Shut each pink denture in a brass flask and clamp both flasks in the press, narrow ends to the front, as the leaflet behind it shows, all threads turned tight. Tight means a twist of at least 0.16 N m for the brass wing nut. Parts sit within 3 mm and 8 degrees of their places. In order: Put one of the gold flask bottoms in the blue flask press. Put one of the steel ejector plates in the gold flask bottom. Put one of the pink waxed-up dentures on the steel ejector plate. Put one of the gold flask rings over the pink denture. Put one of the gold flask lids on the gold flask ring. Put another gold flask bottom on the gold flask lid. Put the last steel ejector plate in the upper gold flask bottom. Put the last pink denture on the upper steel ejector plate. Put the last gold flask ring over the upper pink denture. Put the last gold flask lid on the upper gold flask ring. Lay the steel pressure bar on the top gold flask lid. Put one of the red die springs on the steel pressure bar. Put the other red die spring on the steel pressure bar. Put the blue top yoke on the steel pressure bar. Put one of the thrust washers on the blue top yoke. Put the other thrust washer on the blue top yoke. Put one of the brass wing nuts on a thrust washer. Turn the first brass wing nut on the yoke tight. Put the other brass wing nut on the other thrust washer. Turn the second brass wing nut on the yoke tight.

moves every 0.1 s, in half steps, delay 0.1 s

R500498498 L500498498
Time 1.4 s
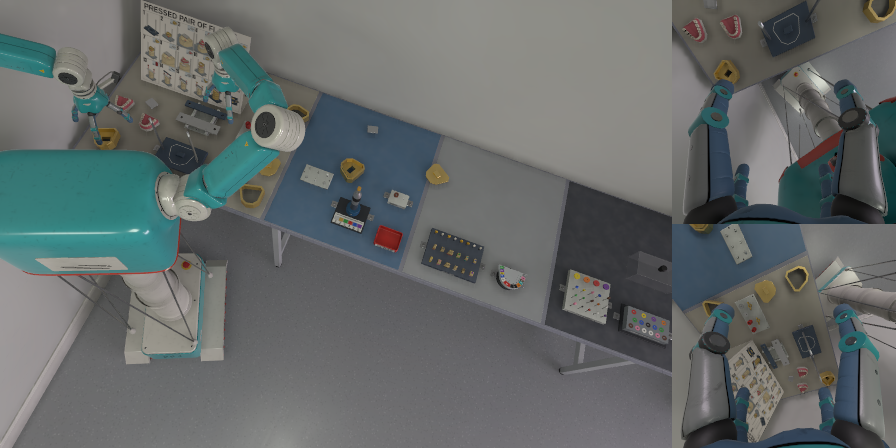C567 R453785464500600499400500495126t500427623i572500623m500572623r428500623e491726402 L363793448500600500600500505126t500573623i573500623m500427623r427500623e294721440

B497500497
B490500490
B481500479
B471500468
R502494488 B462500459
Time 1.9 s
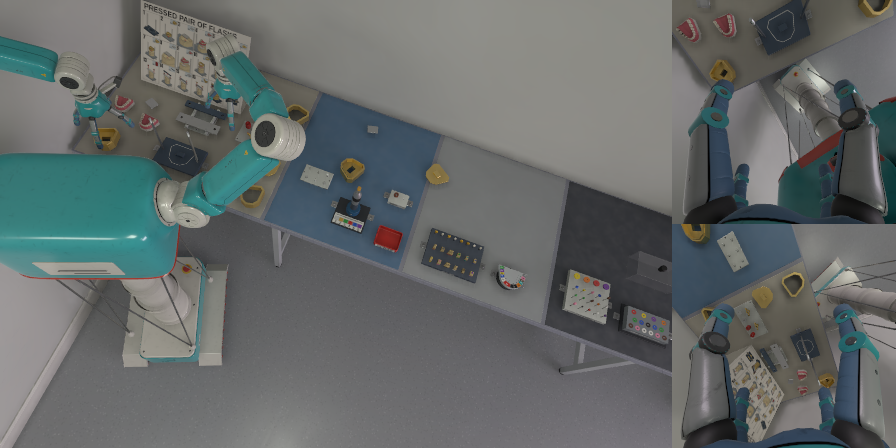C567 R456785456500600499400500499126t500427623i572500623m500572623r428500623e491726395 L365794443500600500600500502126t500573623i573500623m500427623r427500623e296721437

B454500449
L502498498 B447499438
R500498498 B441500428
B436500418
R500496494 B433499413
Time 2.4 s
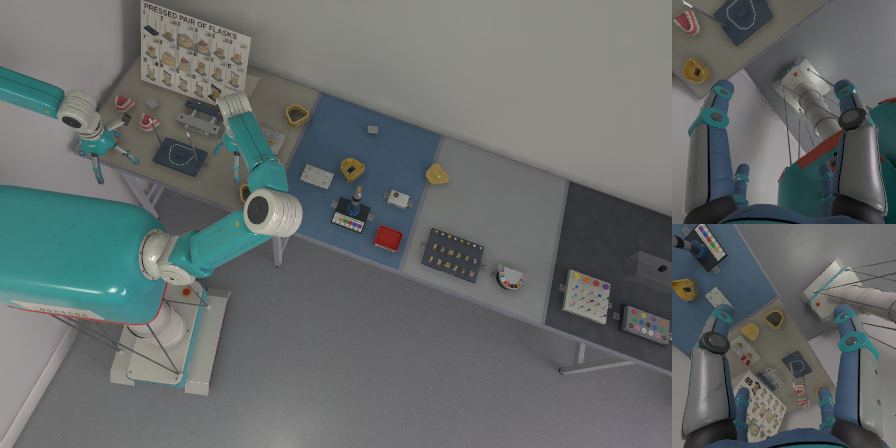C567 R466785412500600499401500515126t500427623i572500623m500572623r428500623e490726350 L374794414500600500599500486126t500573623i573500623m500427623r427500623e304721421

B432499408
R500498500 B431500402
B433500402
B435499406
B439498411
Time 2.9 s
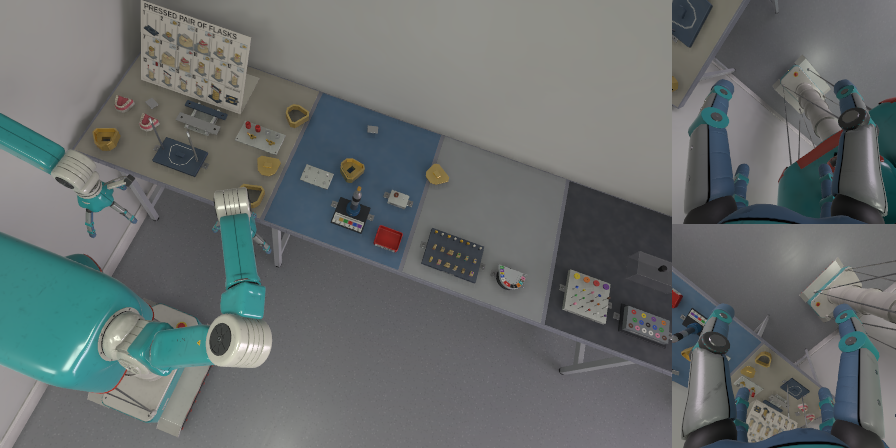C567 R468785350500600500407500538126t500427623i572500623m500572623r428500623e478726285 L380793375500600500593500463126t500573623i573500623m500427623r427500623e313721399

B445498415
B454497423
B461498431
B469497443
R498498504 B479497454
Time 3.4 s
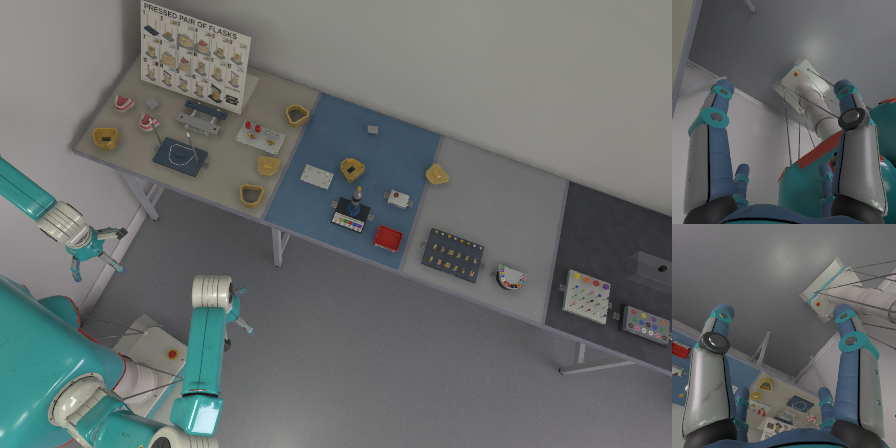C567 R462785306500600500416500554126t500427623i572500623m500572623r428500623e458726237 L380793346500600500584500446126t500573623i573500623m500427623r427500623e319721381

L500498504 B490496466
R504500506 B502496475
B514497476
B527497472
B539496466
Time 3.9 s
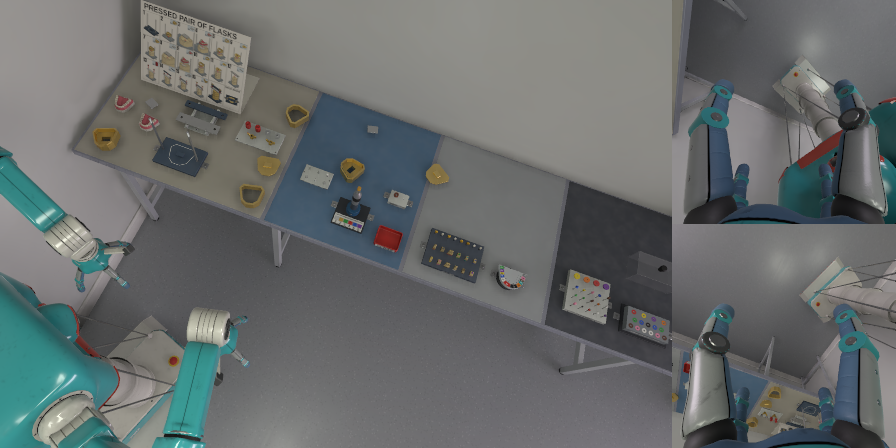C567 R464785291500600499423500564126t500427623i572500623m500572623r428500623e450726222 L387793341501600500577500436126t500573623i573500623m500427623r427500623e329721380

B549496458
B556497450
L500498502 B562496441
B564495437
B563493439
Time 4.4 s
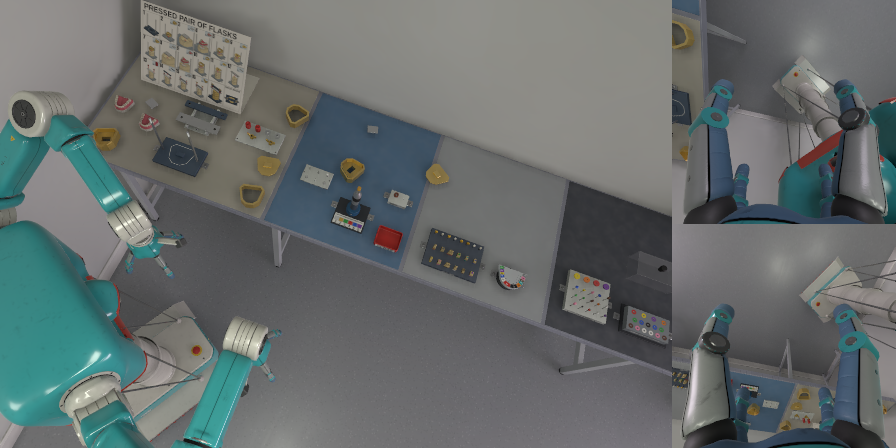C567 R483785286500600499439500579126t500427623i572500623m500572623r428500623e454726220 L418793351501600500562500421126t500573623i573500623m500427623r427500623e367721400

B560492446
B554491458
B547490471
B537489483
R498498500 B525488497
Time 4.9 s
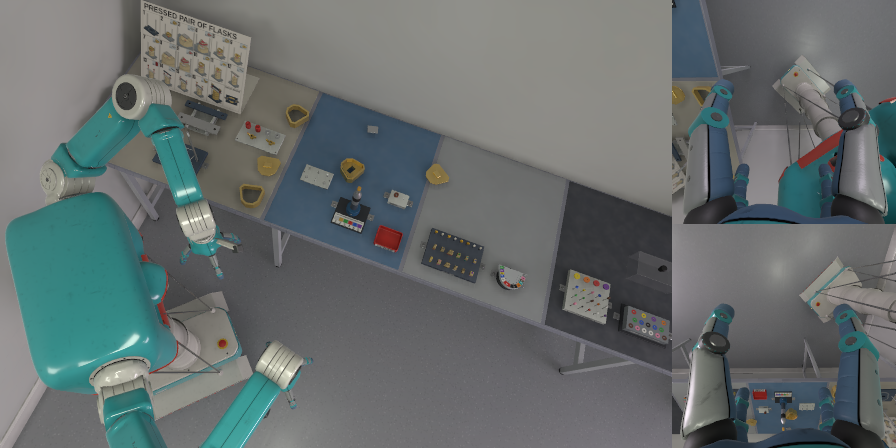C567 R498785274499600499459500591126t500427623i572500623m500572623r428500623e453726217 L451794353500600500541500409126t500573623i573500623m500427623r427500623e416721414

R494496498 L492496498 B513487511
B510486527
B517488532
B528489549
R514502506 B537491572
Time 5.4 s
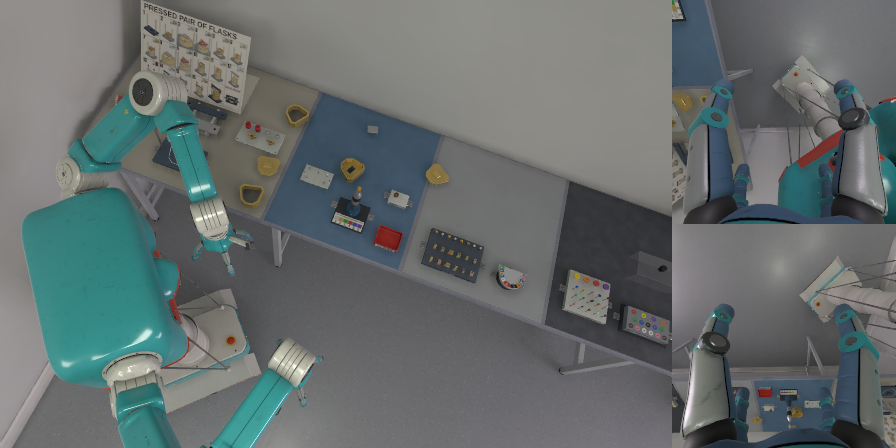C567 R505784278500600500459500591126t500427623i572500623m500572623r428500623e460726220 L457793356501600500541500409126t500573623i573500623m500427623r427500623e426721417

B545492586
R500498506 B552494597
B554497599
L500498502 B553500597
B549502591
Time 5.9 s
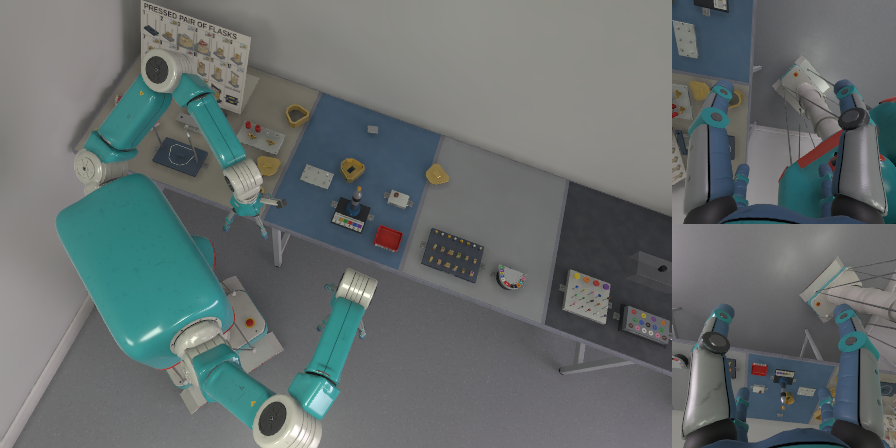C567 R537785317500600499440500580126t500427623i572500623m500572623r428500623e502725249 L473793383500600500560500420126t500573623i573500623m500427623r427500623e428721434

B543504576
R496496496 B534506551
B523508526
R496496494 B511510502
R494494488 L496496490
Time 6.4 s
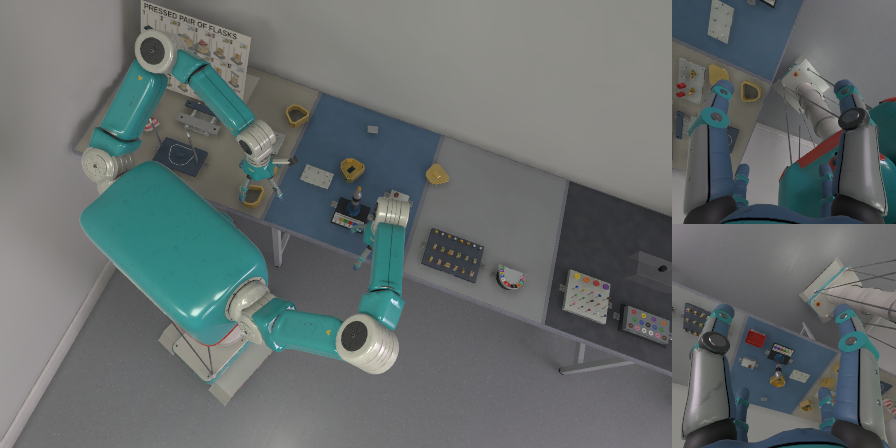C567 R554785355499600499424500565126t500427623i572500623m500572623r428500623e537725283 L477794406500600500576500435126t500573623i573500623m500427623r427500623e421721446

R492494486
hold
hold
hold
hold
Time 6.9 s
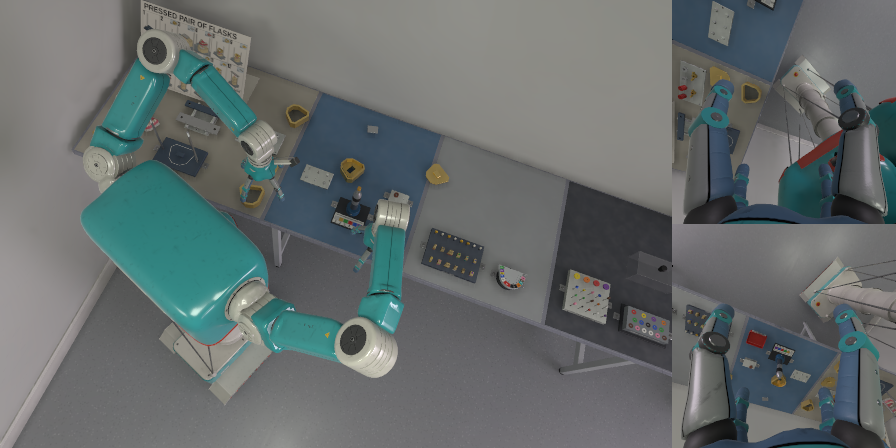C567 R554785353500600499425500566126t500427623i572500623m500572623r428500623e537726283 L478794405500600500575500434126t500573623i573500623m500427623r427500623e423721447

hold
L496496496
hold
B500500500
Le508520516
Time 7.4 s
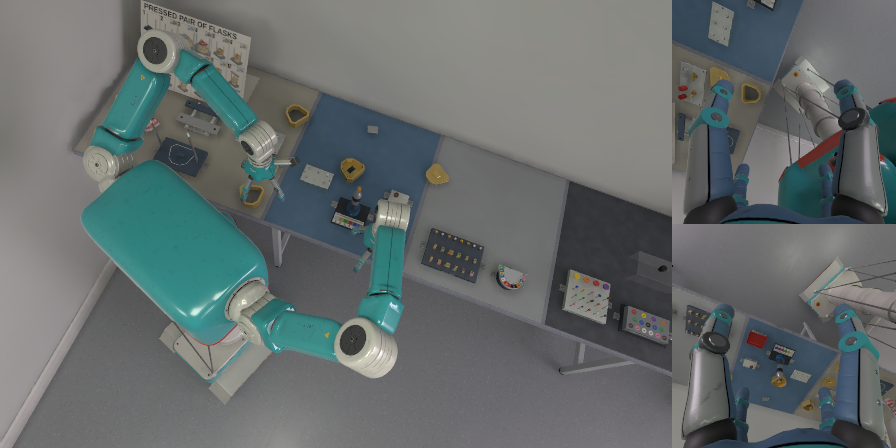C567 R554785353500600499425500566126t500427623i572500623m500572623r428500623e537726283 L478793405500600500575500434126t500573623i573500623m500427623r427500623e424721447

Le514540530
Le516548532
Le516546526
R498496498
hold
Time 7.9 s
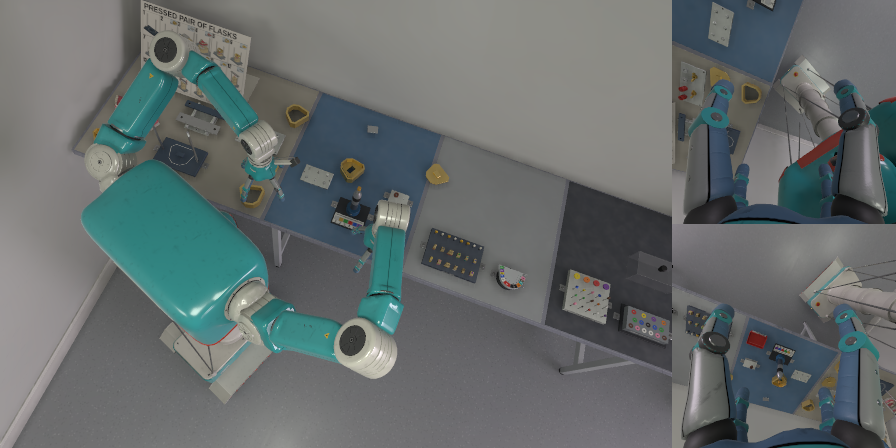C567 R554785352500600499425500566126t500427623i572500623m500572623r428500623e537726283 L478793405501600500575500434126t500573623i573500623m500427623r427500623e427730453

R500498502
hold
hold
L492470502500498500500t500497500i497500500m500503500r503500500
L482444508500494500500t500495500i495500500m500505500r505500500
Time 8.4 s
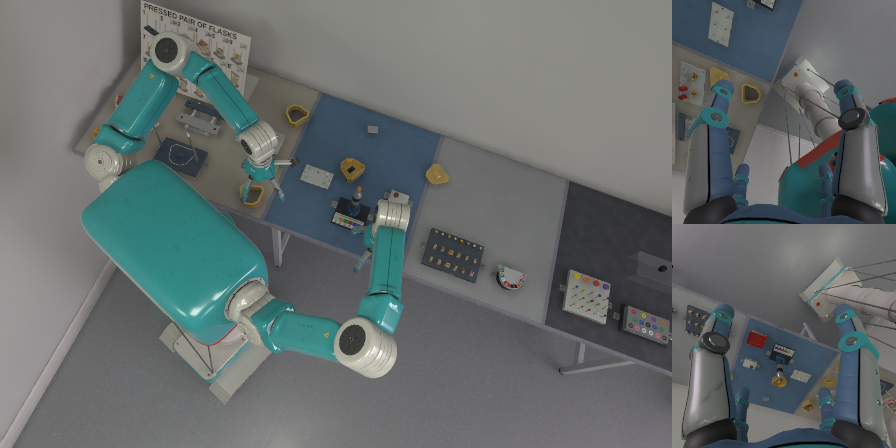C567 R554785353500600499425500566126t500427623i572500623m500572623r428500623e537725283 L478793405500600500575500434126t500573623i573500623m500427623r427500623e427731454

L450440526500492500500t500495500i495500500m500505500r505500500
L416450545500490500500t500496500i496500500m500504500r504500500
L392474559500488500500t500497500i496500500m500504500r504500500
L381500565500484500500t500497500i496500500m500504500r504500500
L383518565500482500500t500497500
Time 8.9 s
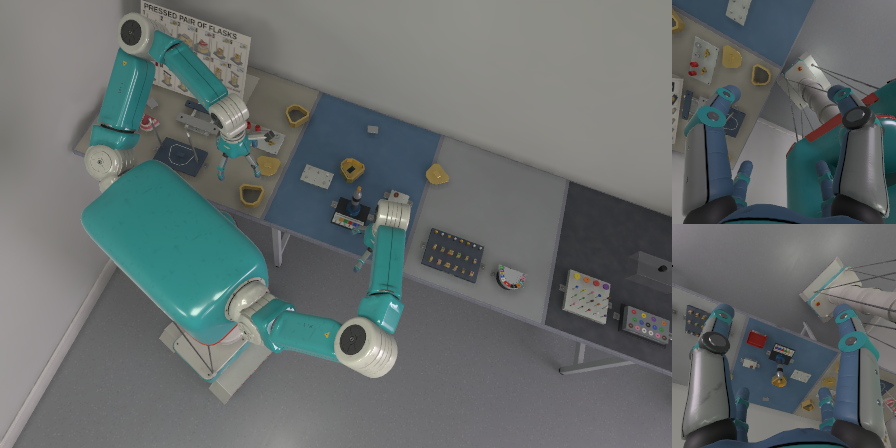C567 R554785353500600499425500566126t500427623i572500623m500572623r428500623e537726283 L459782415501600500581499441117t500565623i565500623m500435623r435500623e408726461

L383524565500480502500t500498501i495500501m500505501r505500501
L381528565500476502500t500489502i482500502m500518502r518500502e350532519
R498498498 L388526561500476500500t500498501i496500501m500504501r504500501e350534501
R498498496 L422518541500482500500t500491500i486500500m500514500r514500500
L460508520500490502500t500505498i510500498m500490498r490500498
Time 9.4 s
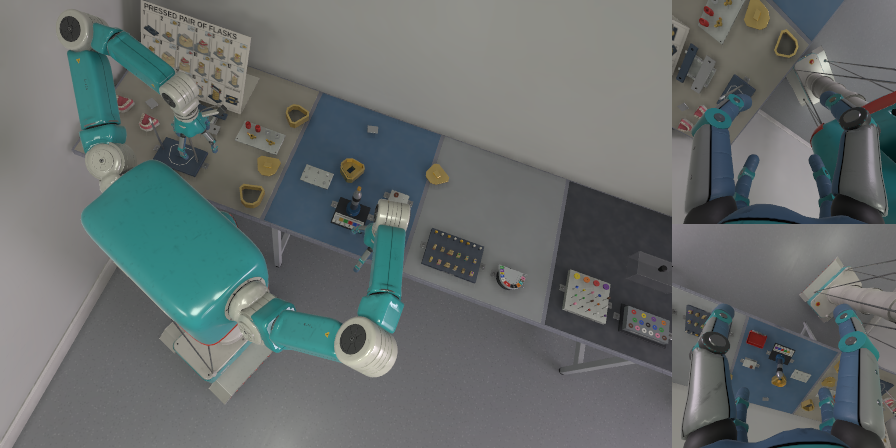C567 R554785353500600499425500566126t500427623i572500623m500572623r428500623e537726283 L428789432501600500591499459099t500558625i554500625m500446625r446500625e369734469

L482502512500494502500i510500498r490500498
L484502512500494502500
L480502510500494500500i505500499m500495499r495500499
L480502508e482528508
L480502510500496500500e488548518
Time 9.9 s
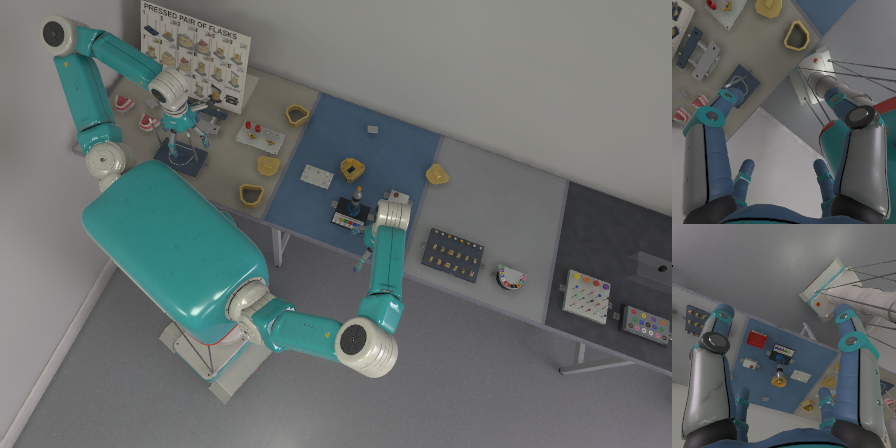C567 R554785353500600499425500566126t500427623i572500623m500572623r428500623e537726283 L422791436501600500594499465111t500562623i562500623m500438623r438500623e358738468

L482504510500494502500e498562526
L482504512500494500500e506580532
L480504510500494498500e512590532
L478502510e518592528
L476502512500494500500e522594524
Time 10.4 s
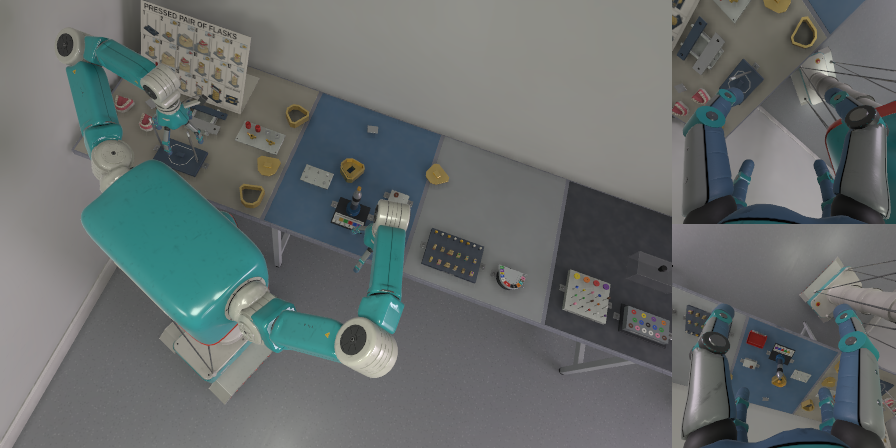C567 R554785353500600499425500566126t500427623i572500623m500572623r428500623e537726283 L417793439501600500595500469112t500562623i562500623m500438623r438500623e358756474

L470504518498490500500e520606518
L474504514498490500500e506574508
hold
hold
hold
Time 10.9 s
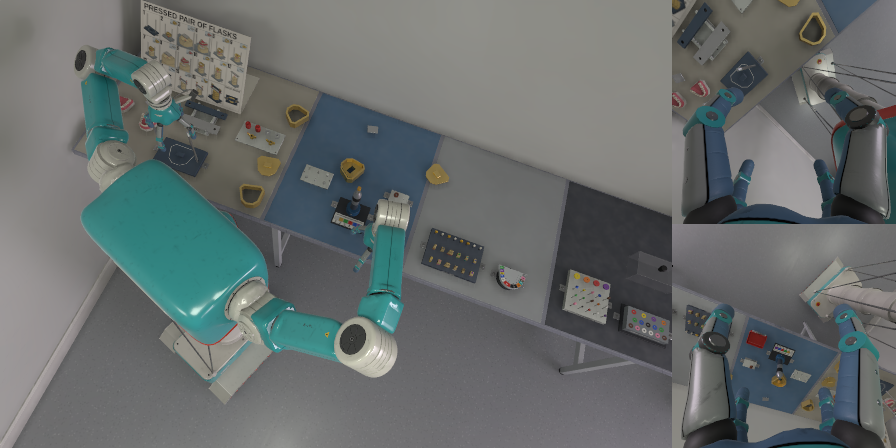C567 R554785353500600499425500566126t500427623i572500623m500572623r428500623e537726283 L412794441501600499597499475112t500562623i562500623m500438623r438500623e361775478

hold
hold
hold
hold
hold
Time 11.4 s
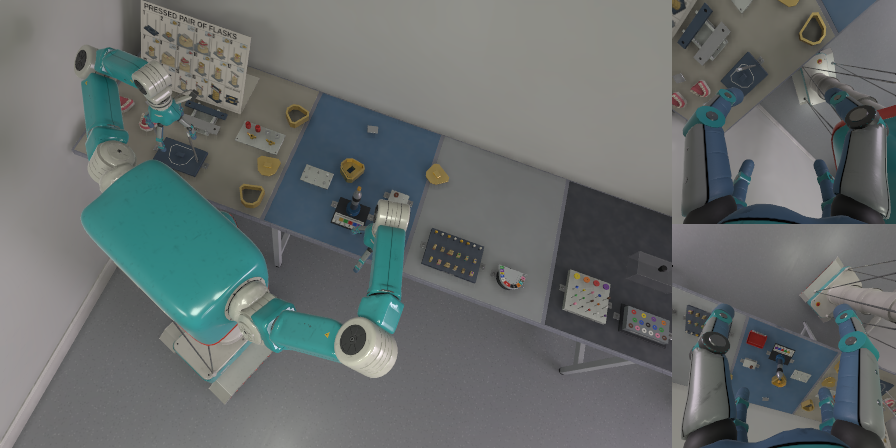C567 R554785353500600499425500566126t500427623i572500623m500572623r428500623e537726283 L412794441500600499597500475112t500562623i562500623m500438623r438500623e361775478

hold
L498496500
hold
L498496498
hold
